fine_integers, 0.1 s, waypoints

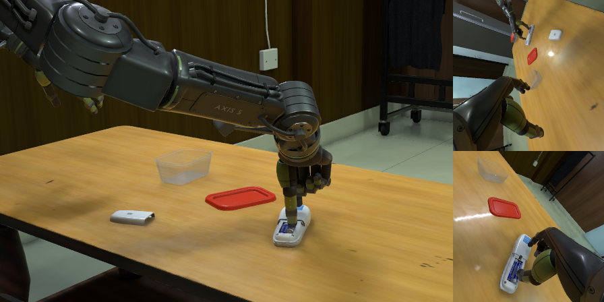R 431 -521 39, 9 5 -100, 88 46 10, 36, tips 15 13 124, 15 84 126, 7 44 75, -10 40 66, -21 39 60. L 421 1 156, 50 7 -86, -16 99 -1, 88, tips 15 5 124, 24 -98 126, 6 -98 125, -10 -41 66, -22 -39 60. Camera -466 -1158 430, 73 63 -26, 65 -76 -3
43143,-52137,3922,16052,26385,1300,3644,1504,1256,12395,1520,8442,12561,660,4357,7470,-955,4009,6596,-2148,3927,5963,42061,75,15567,-2090,25990,454,8825,1509,506,12403,2404,-9818,12572,592,-9821,12515,-964,-4051,6576,-2150,-3928,5952

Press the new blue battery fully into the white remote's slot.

42715,-51975,3122,16030,26451,1352,4655,1423,179,12404,1530,8499,12570,661,4359,7481,-960,4023,6594,-2121,3937,5976,42121,39,15521,-2119,25902,538,8901,1479,565,12393,2330,-9901,12551,578,-9832,12508,-966,-4064,6575,-2138,-3926,5959
